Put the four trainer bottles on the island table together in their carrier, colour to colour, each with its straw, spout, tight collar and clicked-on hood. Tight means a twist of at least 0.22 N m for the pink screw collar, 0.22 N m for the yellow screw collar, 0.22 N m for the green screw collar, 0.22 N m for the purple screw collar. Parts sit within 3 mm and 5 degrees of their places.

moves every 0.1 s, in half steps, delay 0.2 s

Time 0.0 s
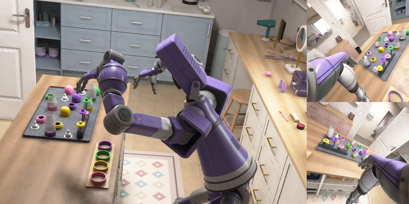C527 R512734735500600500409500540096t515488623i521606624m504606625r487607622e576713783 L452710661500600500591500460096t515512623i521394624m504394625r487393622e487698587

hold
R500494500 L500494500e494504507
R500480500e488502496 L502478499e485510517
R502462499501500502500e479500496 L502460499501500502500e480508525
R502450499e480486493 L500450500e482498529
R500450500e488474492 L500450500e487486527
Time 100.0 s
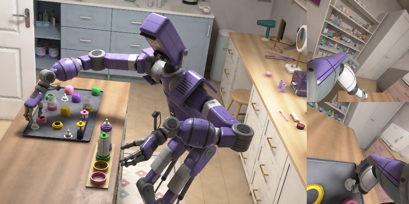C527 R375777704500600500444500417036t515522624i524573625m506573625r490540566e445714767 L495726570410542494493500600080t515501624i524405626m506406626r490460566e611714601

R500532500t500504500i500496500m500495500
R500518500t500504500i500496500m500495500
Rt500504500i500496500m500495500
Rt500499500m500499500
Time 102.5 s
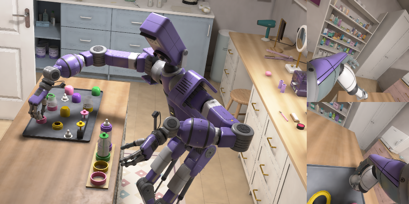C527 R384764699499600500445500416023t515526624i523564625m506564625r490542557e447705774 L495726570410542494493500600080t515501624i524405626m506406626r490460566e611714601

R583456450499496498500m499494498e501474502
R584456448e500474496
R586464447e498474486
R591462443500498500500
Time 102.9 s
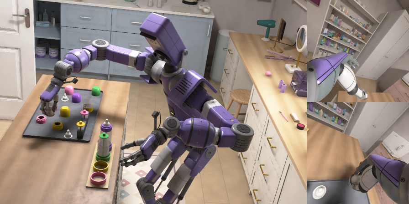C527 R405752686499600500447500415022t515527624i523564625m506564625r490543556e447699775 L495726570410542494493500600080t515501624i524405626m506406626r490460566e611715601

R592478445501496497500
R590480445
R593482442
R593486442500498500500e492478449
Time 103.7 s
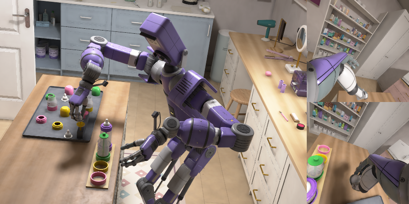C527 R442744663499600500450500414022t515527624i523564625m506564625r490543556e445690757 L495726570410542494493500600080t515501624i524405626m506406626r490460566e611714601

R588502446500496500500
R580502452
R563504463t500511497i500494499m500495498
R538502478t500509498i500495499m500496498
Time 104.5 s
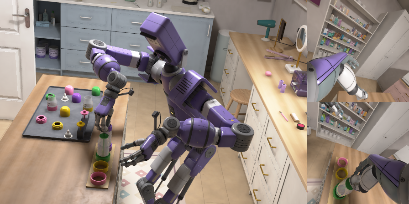C527 R469744647500600500452500412023t515527624i524564626m506564625r490543556e446687736 L495726570410542494493500600080t515501624i524405626m506406626r490460566e611714601

hold
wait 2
R500512500
R500524500
R500528500
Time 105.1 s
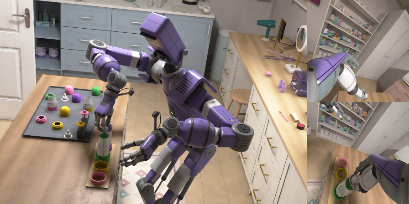C527 R469745647500600500452500412023t515527624i524564626m506564625r490543556e446688735 L495726570410542494493500600080t515501624i524405626m506406626r490460566e611714601

R500526500
R501522502e499506498
R500516500
R500508500
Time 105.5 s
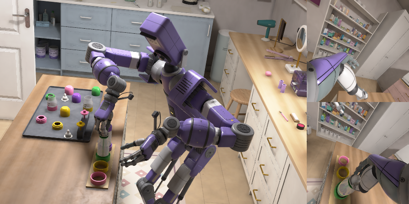C527 R469750647500600500452500412023t515527624i524564626m506564625r490543556e446691735 L495726570410542494493500600080t515501624i524405626m506406626r490460566e611714601

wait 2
Rt501505499i499497499m500498499
R500498500t500499500i500499500m500499500
Ri500501500m500501500
R500498500t500499500i500502500m500502500
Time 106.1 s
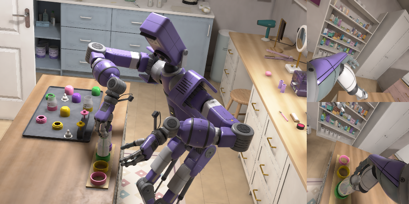C527 R469751647500600500452500412024t515526624i524564625m506565625r490543556e446691735 L495726570410542494493500600080t515501624i524405626m506406626r490460566e611714601

Rt500499500i500503500m500503500
R500494500t500497500i500503500m500503500
R500476500t500492500i500510500m500508500r500499504
R498454505t500488500i500514500m500513500r500498506
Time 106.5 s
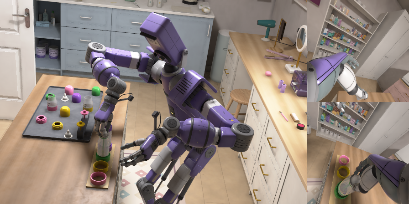C527 R469751647500600500452500412027t515524624i524566626m506567625r490543556e446691735 L495726570410542494493500600080t515501624i524405626m506406626r490460566e611714601

R488442524500504500500t500484500i500517500m500517500r500498508
R479440543500510500500t501486500i500515500m500515500
R475458554500520500500r500499504e502472551
R472476559500532500500e503474549
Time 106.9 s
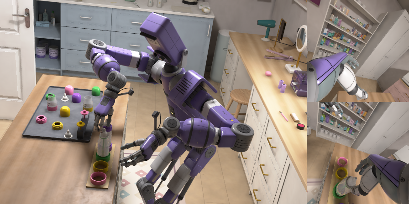C527 R467741650500600500450500413057t514510625i524582626m506582625r490541563e446685741 L495726570410542494493500600080t515501624i524405626m506406626r490460566e611714601

R468492565502536499500t500499500i499501500
R464496571502536499500r500500501
R462504581502538499500m501501500
R463504583500536500500
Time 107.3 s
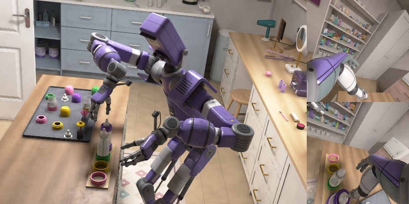C527 R461736664500600500432500427070t515504625i524589626m506589625r490540565e446682753 L495726570410542494493500600080t515501624i524405626m506406626r490460566e611714601

R460504581500536500500e510502565
R459506584502538499500e512502566
R460506581502536499500e513510564
R458508582503536501500e515514563
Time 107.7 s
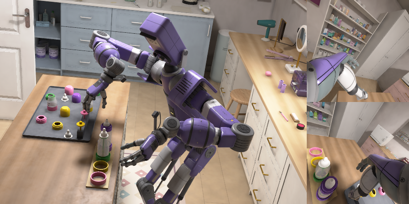C527 R452737682500600499414500449070t515504625i523589626m507589625r490540566e448683768 L495726570410542494493500600080t515501624i524405626m506406626r490460566e611714601

R455510586503538501500e518518569
R455512584500536500500e523520566
R450516588500536500500
R446518589503538501500
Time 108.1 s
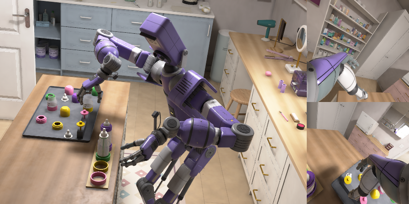C527 R443739700500600500403500475070t515504625i523589626m507589625r490540566e452687783 L495726570410542494493500600080t515501624i524405626m506406626r490460566e611714601

R445520586503536501500
R442524585500536500500
R447524576500536500500
R450524573503536501500
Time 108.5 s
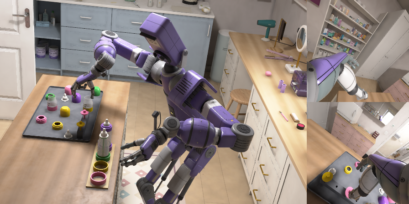C527 R430744722500600499400500505070t515504625i523589626m507589625r490540566e459695796 L495726570410542494493500600080t515501624i524405626m506406626r490460566e611714601

R447524572503538501500e519514525
R447526570500536500500e515510520
R443528571500538500500e514510518
R441530572501538502500e509512511
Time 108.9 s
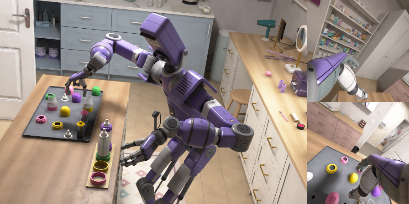C527 R420748735500600500404500529070t515504625i523589626m507589625r490540566e463698802 L495726570410542494493500600080t515501624i524405626m506406626r490460566e611714601

R439532573501538502500e506510508
R439534573501536502500e504508505
R437536574501536502500
R435538574500536500500
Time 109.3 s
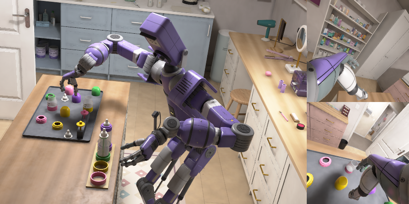C527 R406756753500600500418500557070t515504625i523589626m507589625r490540566e465701804 L495726570410542494493500600080t515501624i524405626m506406626r490460566e611714601

R435538572500536500500
R435538572501536502500
R435538572501536502500
R433538573501536502500e469502463
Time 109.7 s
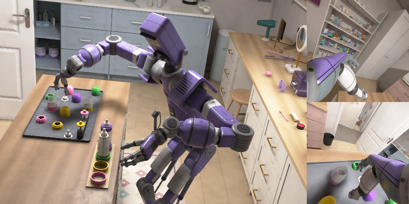C527 R394763767501600499434501575070t515504625i523589626m507589625r490540566e462702801 L495726570410542494493500600080t515501624i524405626m506406626r490460566e611714601

R439534566501534502500
R448528556501528502500
R463520537501520502500
R478512520501512502500
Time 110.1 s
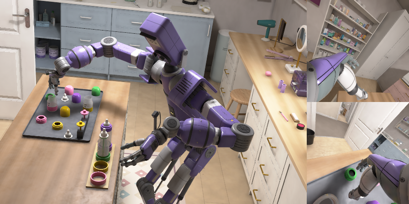C527 R380771783501600500456501590070t515504625i523589626m507589625r490540566e456704793 L495726570410542494493500600080t515501624i524405626m506406626r490460566e611714601

R490504508
hold
R499500498
hold
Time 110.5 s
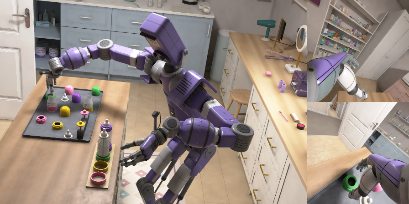C527 R376773788500600500463500593070t515504625i523589626m507589625r490540566e454705790 L495726570410542494493500600080t515501624i524405626m506406626r490460566e611714601

hold
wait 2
R497528499t500504500i500497500m500495500
R497554499
R497558499t500504500i500497500m500495500
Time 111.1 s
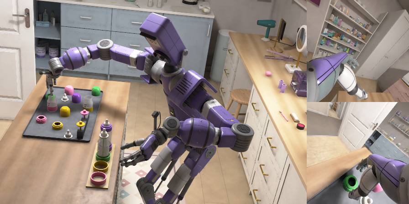C527 R376776787500600500463500593069t515505625i523589626m507589625r490540566e453706789 L495726570410542494493500600080t515501624i524405626m506406626r490460566e611714601

R499542498t500504500i500497500m500495500
R500526500i500496500m500495500
Rt500503500m500495500
R500500500t500504500i500496500m500495500
